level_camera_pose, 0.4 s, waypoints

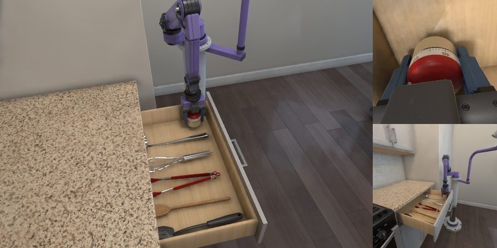R -2 849 908, 0 100 0, -98 0 -21, 62. Camera 882, -3 69 72, 100 4 0
R500712477500600500402500479062

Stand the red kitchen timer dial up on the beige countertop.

R495680472500600500402500479054
